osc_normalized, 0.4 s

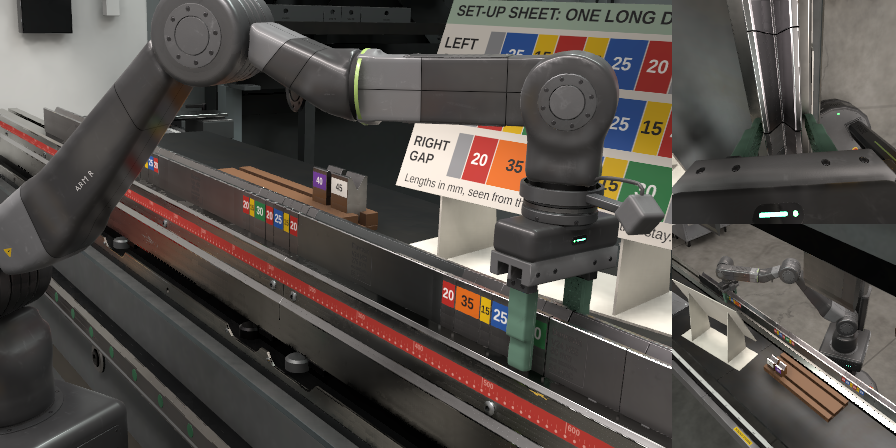R 121 -680 42, 0 0 -100, -90 44 0, 55. Base. Camera -598 -863 339, 84 47 -25, 50 -87 3

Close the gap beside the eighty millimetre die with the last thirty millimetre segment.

[-0.002, -0.001, 0.143, 0.000, 0.000, 0.000, 0.00, 0.000, 0.000, 0.000]
